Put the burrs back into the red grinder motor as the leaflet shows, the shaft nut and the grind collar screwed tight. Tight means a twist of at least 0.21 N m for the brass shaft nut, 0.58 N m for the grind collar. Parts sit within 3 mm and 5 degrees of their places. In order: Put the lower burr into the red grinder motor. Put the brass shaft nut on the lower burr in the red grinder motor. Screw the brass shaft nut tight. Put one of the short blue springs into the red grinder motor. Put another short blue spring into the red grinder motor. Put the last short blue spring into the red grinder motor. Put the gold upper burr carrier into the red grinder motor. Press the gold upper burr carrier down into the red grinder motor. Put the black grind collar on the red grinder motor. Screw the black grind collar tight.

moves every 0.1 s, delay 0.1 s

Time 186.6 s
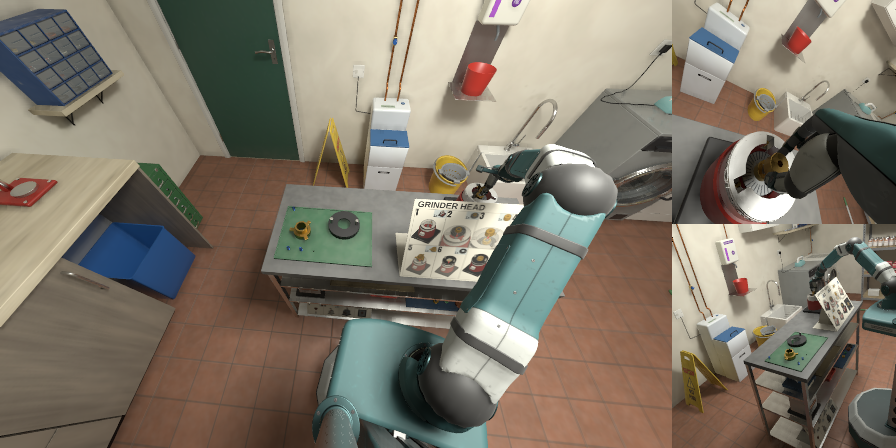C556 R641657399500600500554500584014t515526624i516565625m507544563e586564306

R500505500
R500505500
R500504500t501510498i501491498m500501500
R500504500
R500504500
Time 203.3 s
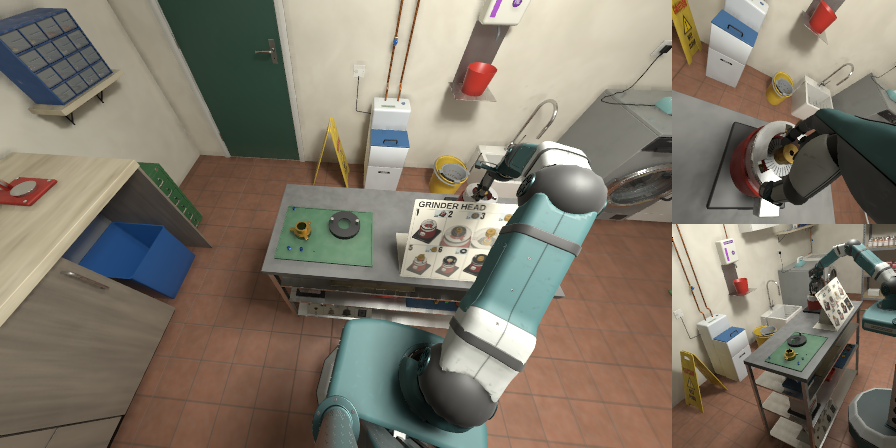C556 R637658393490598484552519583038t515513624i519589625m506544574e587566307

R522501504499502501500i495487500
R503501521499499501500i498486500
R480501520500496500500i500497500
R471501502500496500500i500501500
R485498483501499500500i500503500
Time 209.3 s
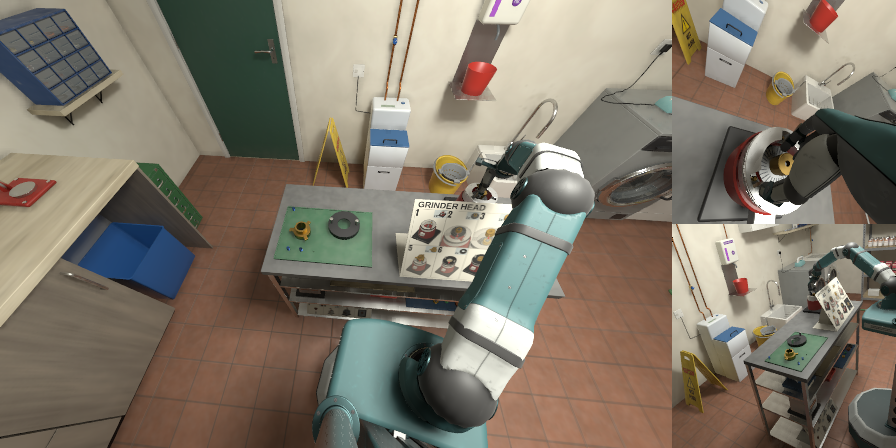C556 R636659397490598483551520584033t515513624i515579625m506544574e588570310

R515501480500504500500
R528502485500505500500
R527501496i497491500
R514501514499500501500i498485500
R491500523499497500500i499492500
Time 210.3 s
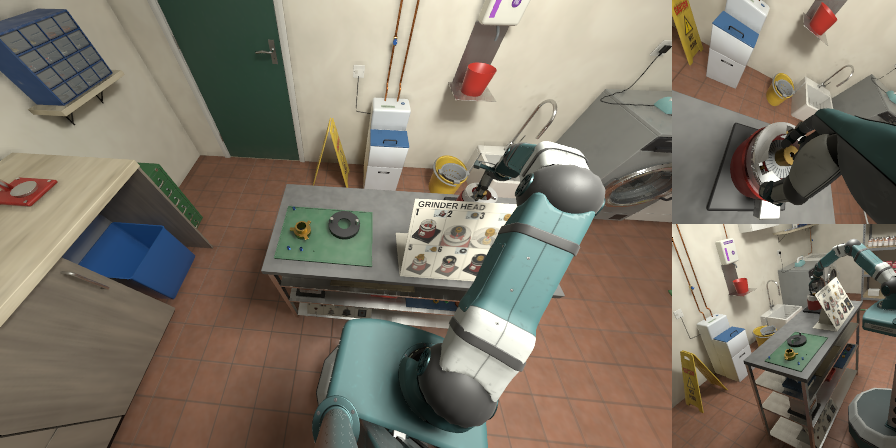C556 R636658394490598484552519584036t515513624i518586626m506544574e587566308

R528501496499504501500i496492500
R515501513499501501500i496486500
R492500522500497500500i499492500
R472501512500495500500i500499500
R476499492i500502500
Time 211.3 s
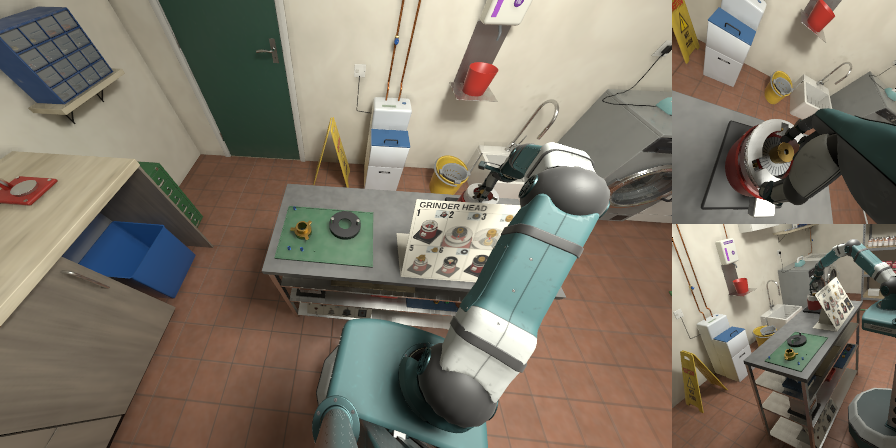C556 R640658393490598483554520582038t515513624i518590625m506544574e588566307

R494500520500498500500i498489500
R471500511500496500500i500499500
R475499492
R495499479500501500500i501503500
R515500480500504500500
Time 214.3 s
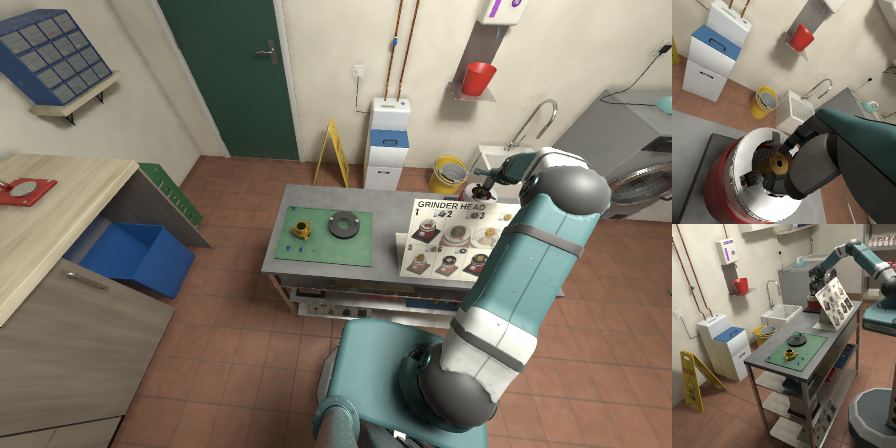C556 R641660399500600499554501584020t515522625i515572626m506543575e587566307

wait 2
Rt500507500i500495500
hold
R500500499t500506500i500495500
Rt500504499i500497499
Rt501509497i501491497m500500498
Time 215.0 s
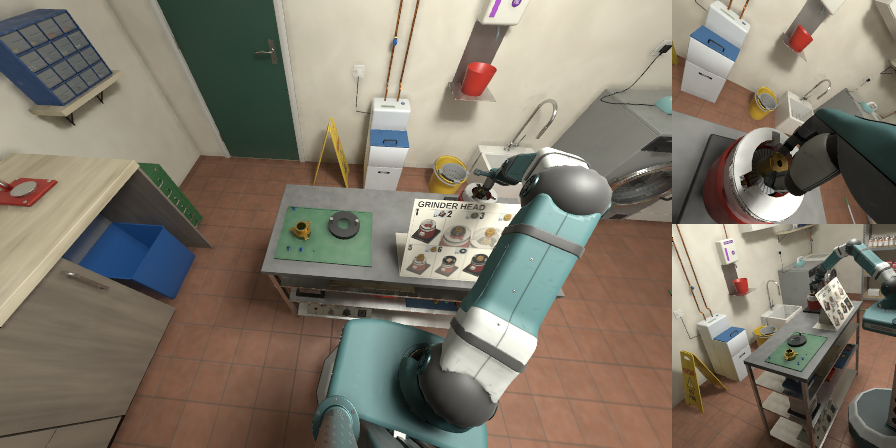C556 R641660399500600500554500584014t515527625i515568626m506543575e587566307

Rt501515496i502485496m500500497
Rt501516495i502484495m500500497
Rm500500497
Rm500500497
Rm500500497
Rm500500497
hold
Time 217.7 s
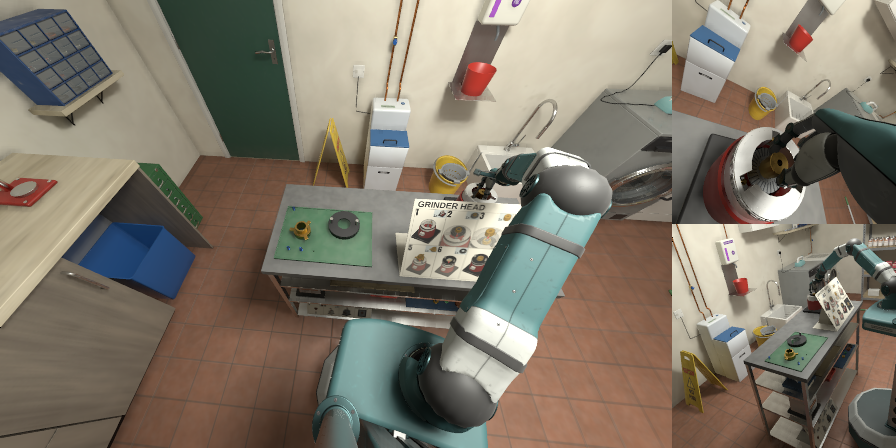C556 R641660399500600500554500584002t500535625i529560625m506544569e587566307

Rt515510498i494489495m500500501
Rt515511497i493488495
Rt517512496i493488494
Rt518512496i493488495
Rt518513496i493488495
Rt518515496
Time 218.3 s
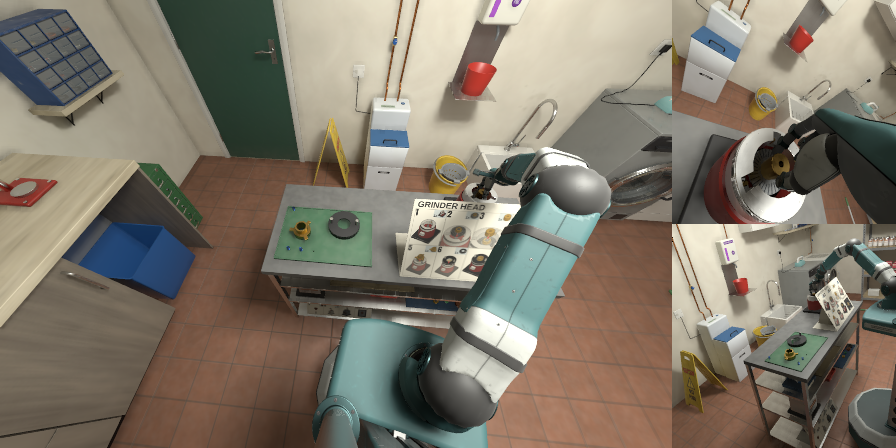C556 R641661399500600500553500584006t501532623i523562625m506544570e587566307

Rt518516496i496486495
Rt513497501i496503500
Rt511494501i498505500
Rt509494501i500505500
Rt498498500i505503500
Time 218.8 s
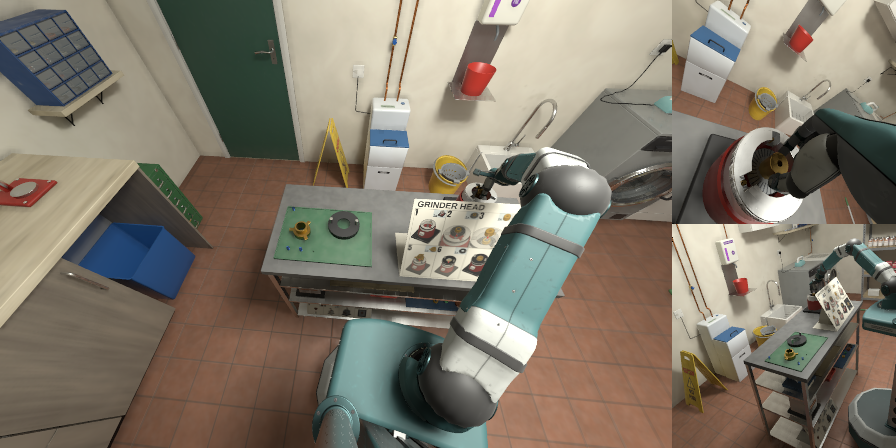C556 R641660399500600500554500584015t512526624i515568625m507544570e587566307

Rt490501500i511499500
Rt485506500i515495500
Rt486508500i512493500
Rt495509499i505491499
Rt505513499i496488498
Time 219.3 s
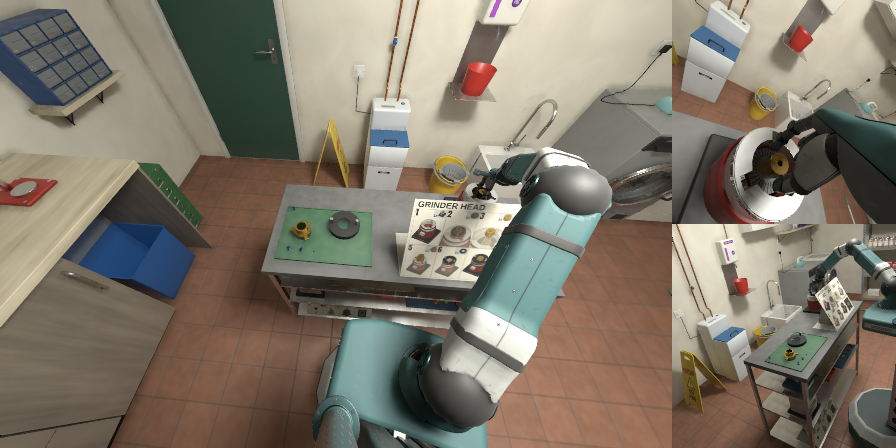C556 R641660399500600500554500584012t500528625i531566625m507544570e587566307

Rt512516498i492484496
Rt514510499i493488496
Rt514510499
Rt514510498i493489495
Rt514511497
R500500500t515512497i493488495
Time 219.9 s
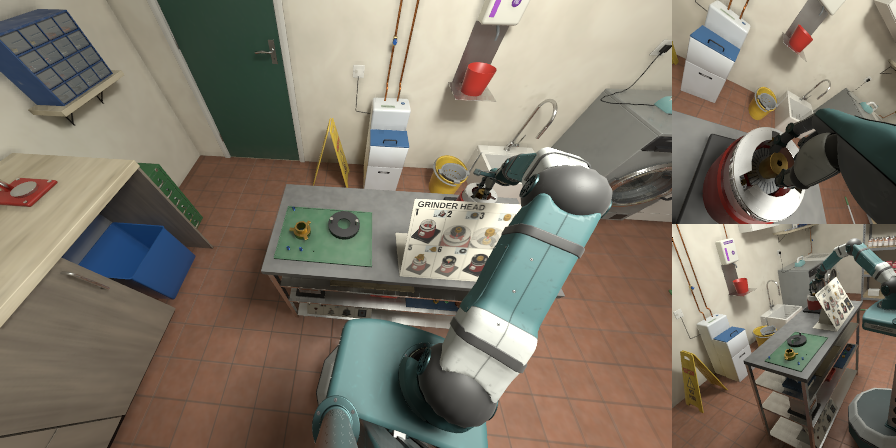C556 R641660399500600500554500584004t502533624i528561625m507544570e587566307

Rt516513496i493488495
Rt517514496i493487495
Ri494487495
Rt518516495i496486495
Rt513516496
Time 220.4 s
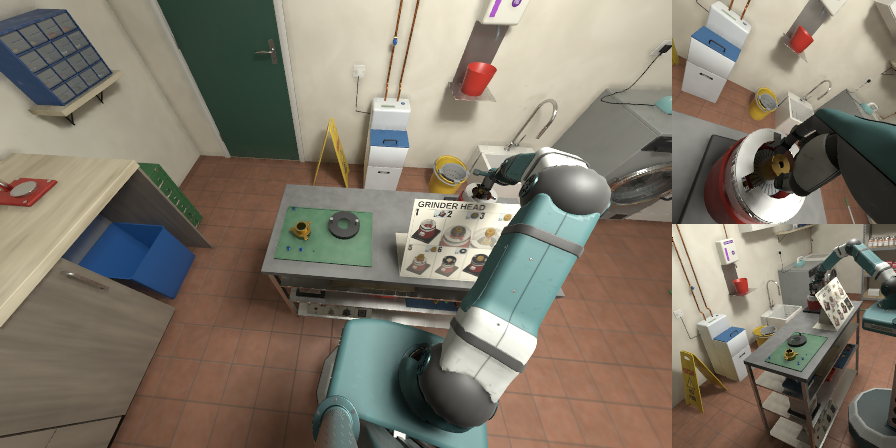C556 R641661399500600500553500585009t503530624i519564625m507544570e587566307

Rt511508498i499492497
Rt510498500i499502499
Rt511494501i499506500
hold
hold
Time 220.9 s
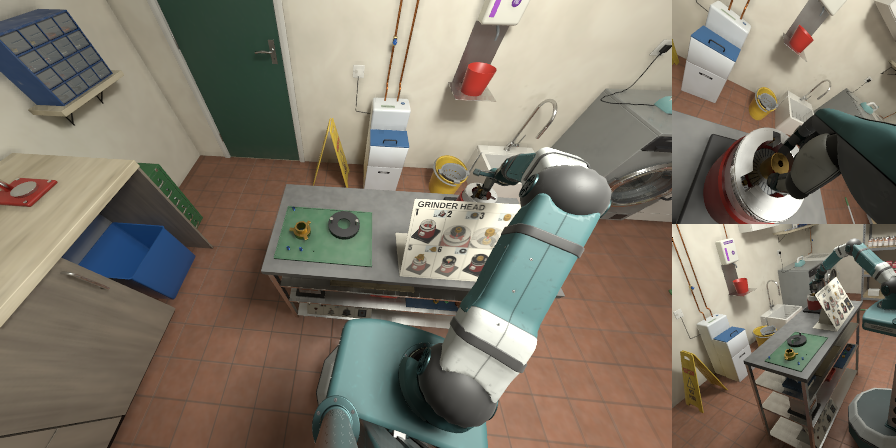C556 R641661399500600500554500584015t513526624i515569625m507544570e587566307

hold
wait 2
Rt500499500m500500502
Rt499499500
Rt499501500i500499500m500500503
R498493500t500505499i501497500
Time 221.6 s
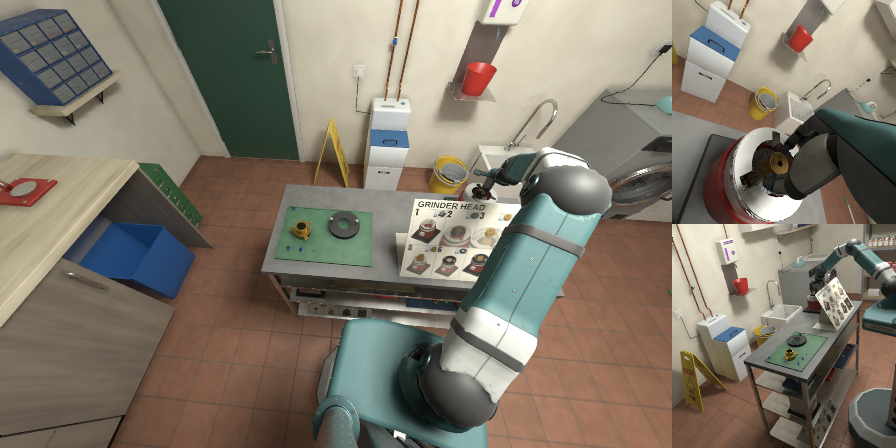C556 R641660399500600500554500584019t515523624i515571625m507543572e587566307

R496485499t500501500i500500501
R483481498500498500500t500506499i500495499
R466484497500495500500t500499500i499500500
R452487497500493500500t500506499i500493499
R446491496500492500500t500497501i500501501
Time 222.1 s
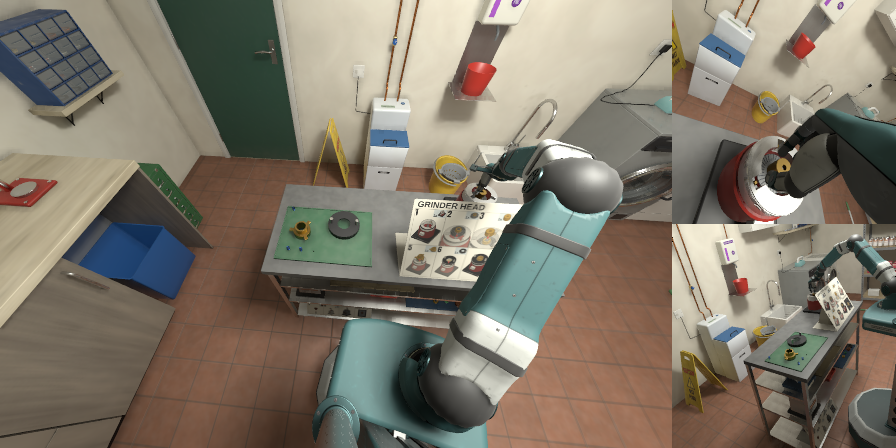C556 R632654398500600500550500587013t515527624i515568625m507543574e583560305

R444494496500492500500
R443496497500491500500
R442497498500491500500
R442499498499491501500
R442500498499491501500
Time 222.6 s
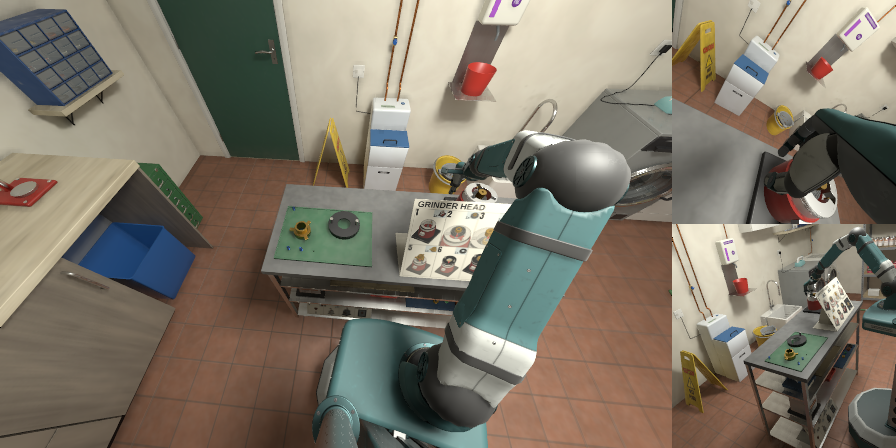C556 R604651396501600501536499593016t515525625i515569626m507543574e571550300

R442500498499490501500
R441500497500490500500
R441502496500490500500
R442503495500490500500
R442505493499490501500
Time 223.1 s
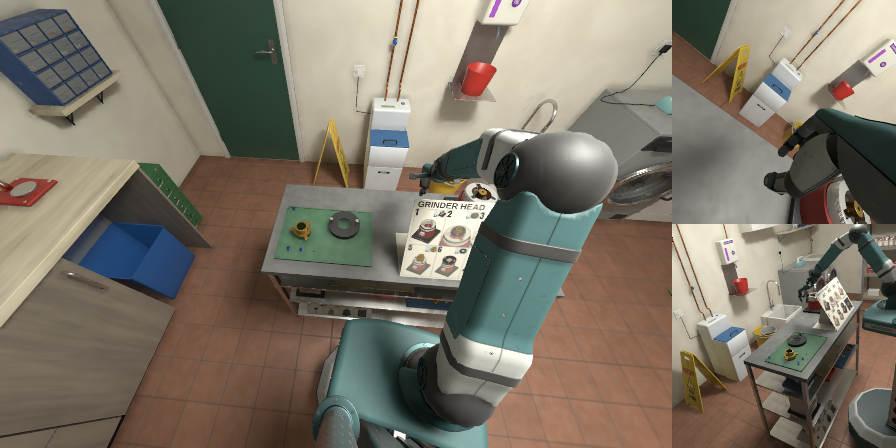C556 R576652394501600500520500598016t515525625i515569626m507543574e560545297

R442506491500490501500
R443507488500489500500
R444509486500489500500
R444510485500489500500
R445512483500489501500
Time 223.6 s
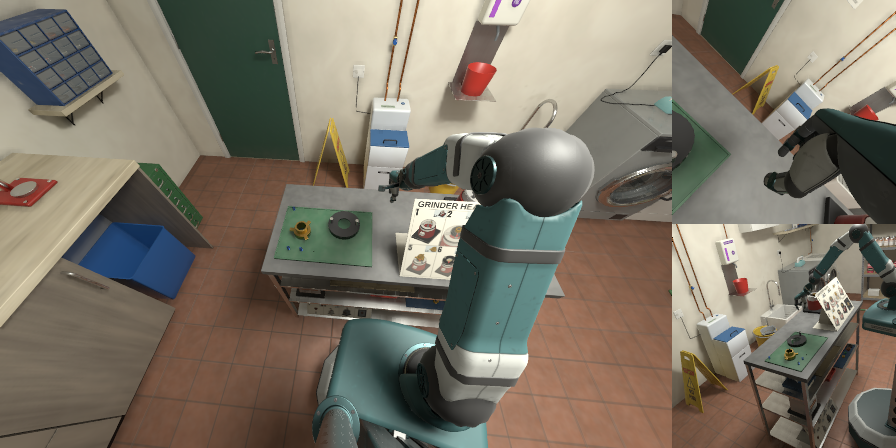C556 R548655388501600500501500600016t515525625i515569626m507543574e551543294

R446513482499489501500
R446515481499489501500
R447517480500489501500
R448518479500489501500
R448518479500489500500
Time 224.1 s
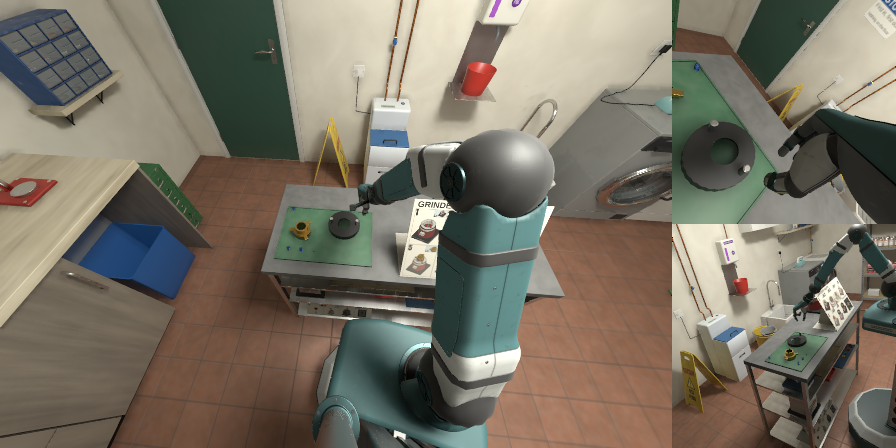C556 R522663378500600500481500598016t515525625i515569626m507543574e542543294

R448518478500488500500
R449519477500488500500
R450519477500489501500
R450520477500489501500
R449519477500488501500
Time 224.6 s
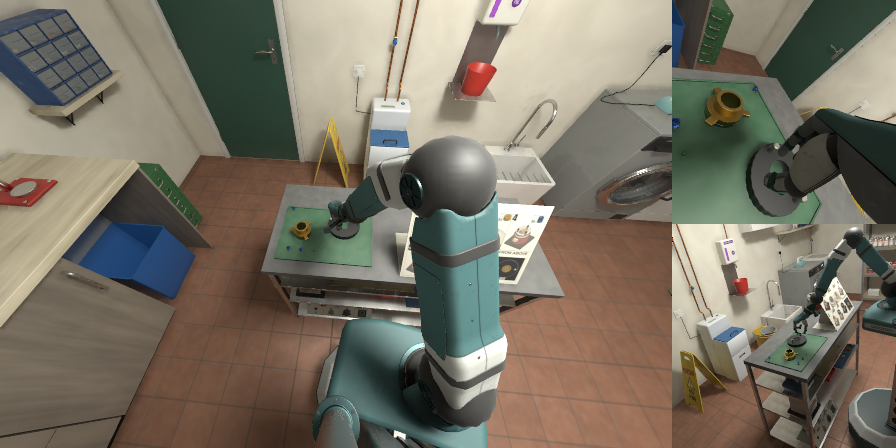C556 R497672367500600500462500592016t515525625i515569626m507543574e531546296

R448518477500488500500
R448516478500489500500
R450515479500489501500
R459514483500491501500
R471513489500494500500
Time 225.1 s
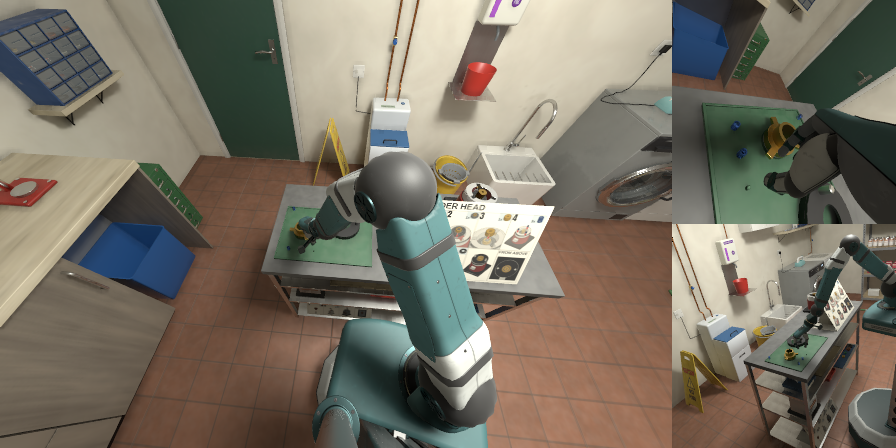C556 R472681357500600500444500583016t515525625i515569626m507543574e518552297

R483510494
R493505497500499501500
hold
R500499499500500500500
hold
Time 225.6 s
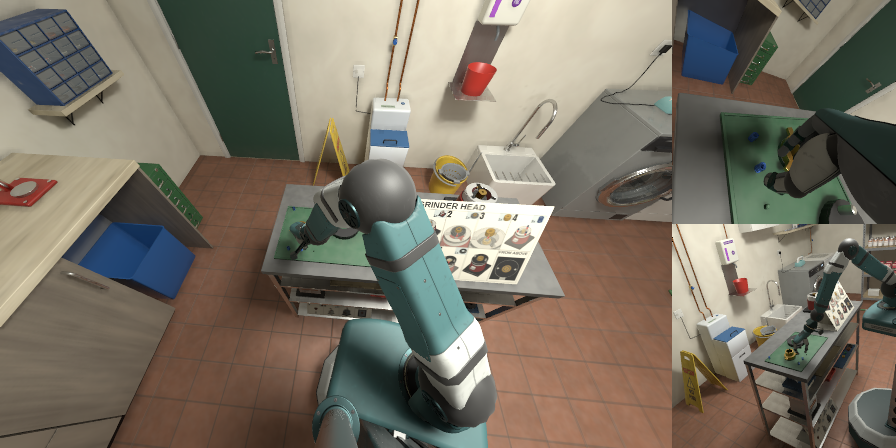C556 R466684355500600500441500580016t515525625i515569626m507543574e513556298

R499500500
Rt500504500i500497500
R499505498t500507499i500493499
R497511497500499500500t500502500i500498500
R496514497t501508498i501492498
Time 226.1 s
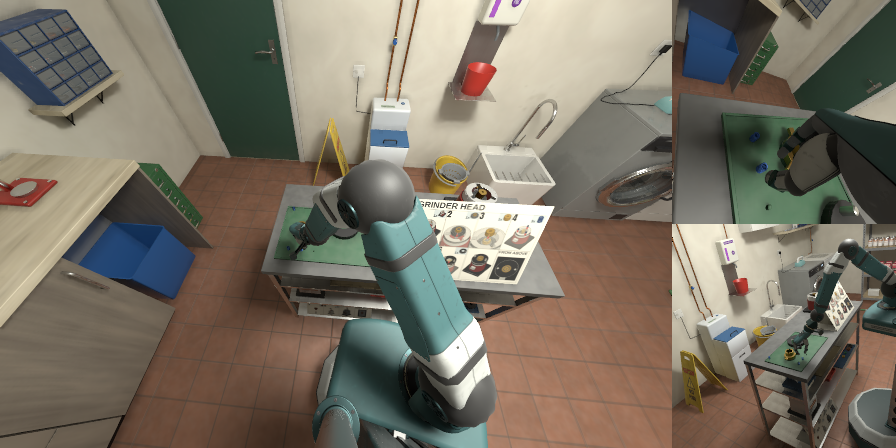C556 R466686354500600500440500580009t515529624i515564625m507543574e512556298

R497512498t500499500i499500500
R499511499t500499500
R500510500i499503501
R500506500
R500502500
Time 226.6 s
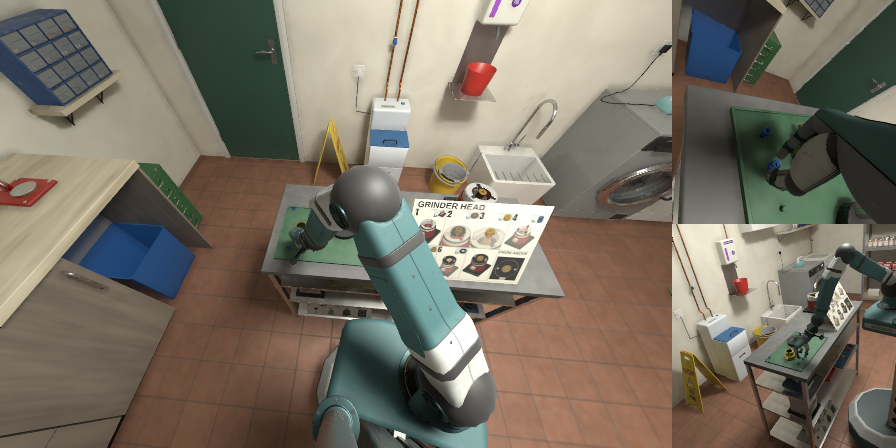C556 R465692353500600500440500580009t515530624i515564625m507544574e510560301

hold
R500500500
Rt500502500i501497500
Rt500504500i501494500
hold
Rt499503500i500494500
Rt500503500i501494500
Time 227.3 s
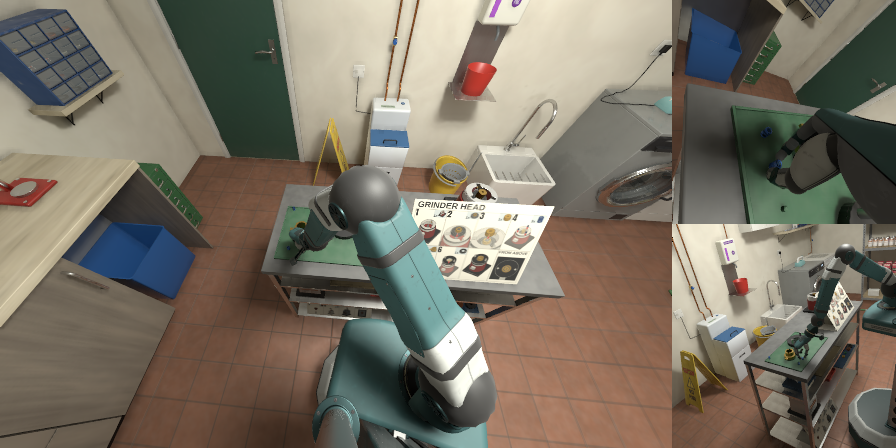C556 R465692353500600500440500580004t515533624i516560626m507544574e509561301

Rt500503500i500499499
Ri501495498
Rt501505498i501492497m500500497
hold
Rt501506498m500500497
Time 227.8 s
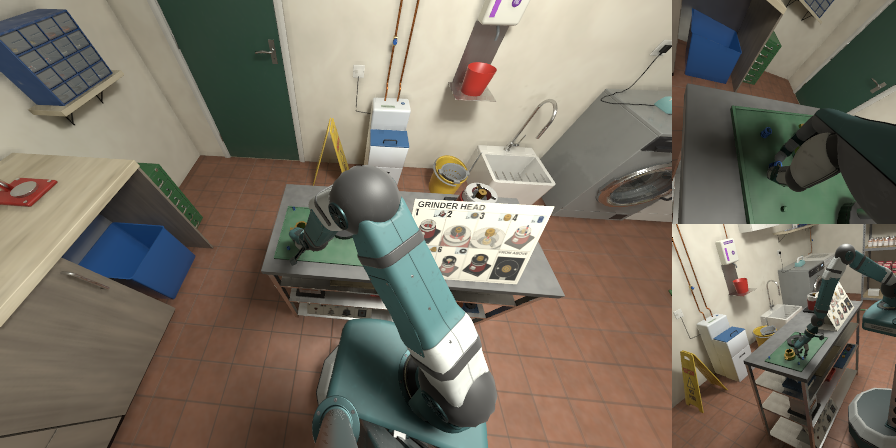C556 R465692353500600500440500580001t515534624i516557625m507544573e509561301

Rm500500497
Rm500500497
Rt500504499i501495499m500500497
Rt500503499i501496499m500500497
R501494500m500500499
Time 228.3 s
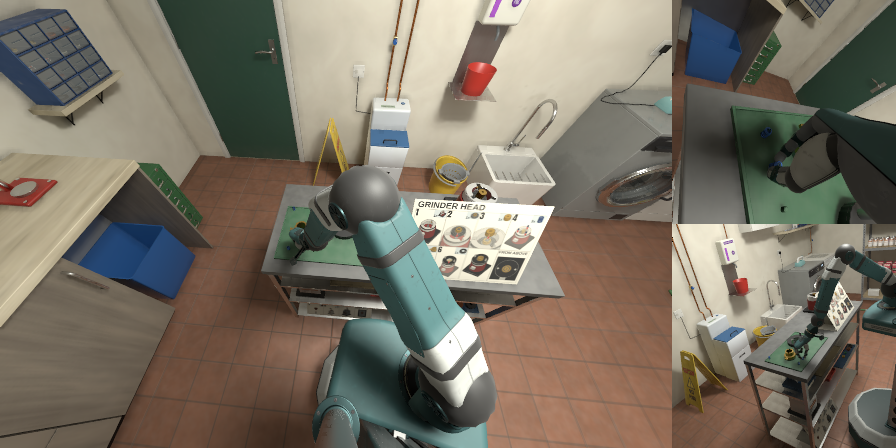C556 R465692353500600500440500580001t515534624i516557626m507544568e509561301

R501487500
R504480501m500500501
R510477502500502500500t500501500
R523476507500505500500t499497501i499502501m500500504
R524482509500505500500t500501501i500499501m500500507
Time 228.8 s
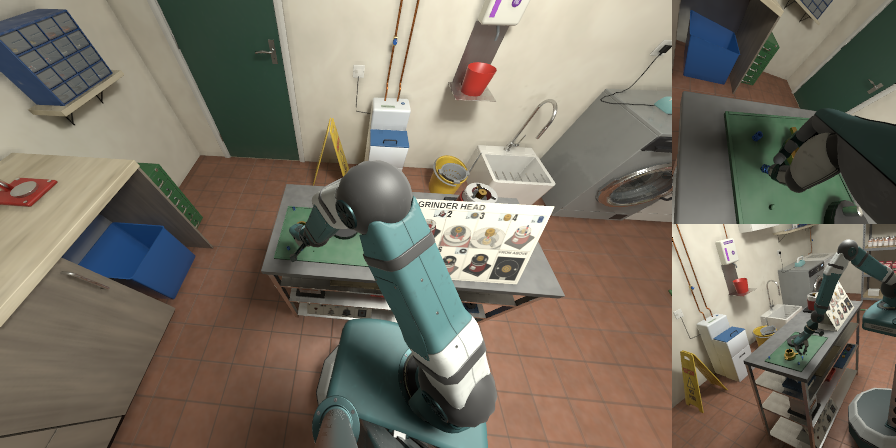C556 R467685354500600500441500580000t516537623i517553624m507544567e513556298

R515492505t500502501i500498501
Rt500504501i500496500
Rt500504500
R501500501t500505500
R501500500t500503499i501496499
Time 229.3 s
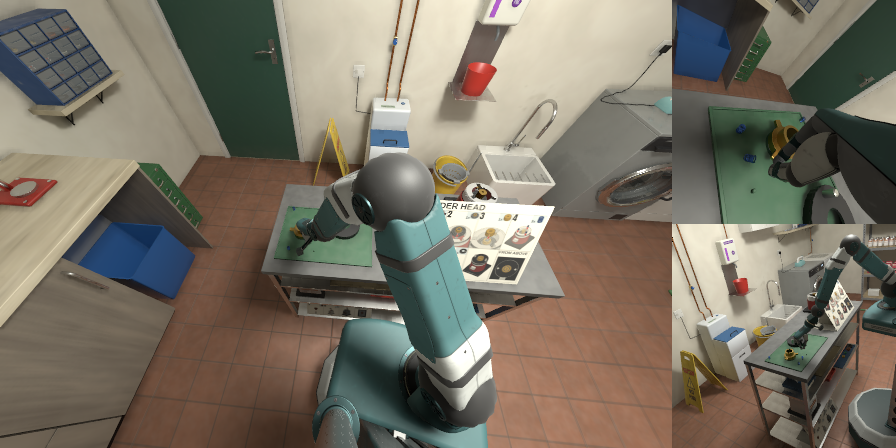C556 R473680356500600500444500583000t515538625i517551626m507544574e517552297

R500502499502501502500t500504498i501495498m500500498
R500506499505502505500t500504498m500500497
R501508499507502507500m500500497
R501508499508502508500t500505499m500500497
R500508499508502508500m500500497
